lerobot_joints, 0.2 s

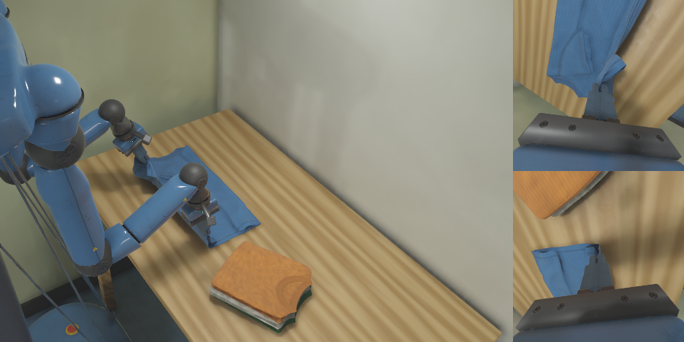R joints -4 -1 117 0 -107 -86, 444 -193 881, 15 0 -99, -99 0 -15, 2. L joints -15 -8 130 -7 -100 113, 430 148 930, 38 2 -92, -91 -18 -38, 3. Torso joints 699. Base. Camera -148 -1115 2016, 49 59 -64, 80 -60 6
{"right_j1.pos": -3.8, "right_j2.pos": -1.3, "right_j3.pos": 116.6, "right_j4.pos": -0.5, "right_j5.pos": -106.6, "right_j6.pos": -86.5, "right_grip.pos": 2, "left_j1.pos": -14.9, "left_j2.pos": -8.1, "left_j3.pos": 130.2, "left_j4.pos": -6.6, "left_j5.pos": -100.4, "left_j6.pos": 112.9, "left_grip.pos": 3, "t1.pos": 698.8, "forward.pos": 0.0, "left.pos": 0.0, "turn_left.pos": 0.0}

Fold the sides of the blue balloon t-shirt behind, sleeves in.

{"right_j1.pos": -3.5, "right_j2.pos": 1.4, "right_j3.pos": 114.0, "right_j4.pos": -0.2, "right_j5.pos": -108.5, "right_j6.pos": -86.6, "right_grip.pos": 0, "left_j1.pos": -13.4, "left_j2.pos": -4.5, "left_j3.pos": 127.2, "left_j4.pos": -5.4, "left_j5.pos": -101.6, "left_j6.pos": 106.9, "left_grip.pos": 2, "t1.pos": 698.8, "forward.pos": 0.1, "left.pos": 0.1, "turn_left.pos": 0.0}
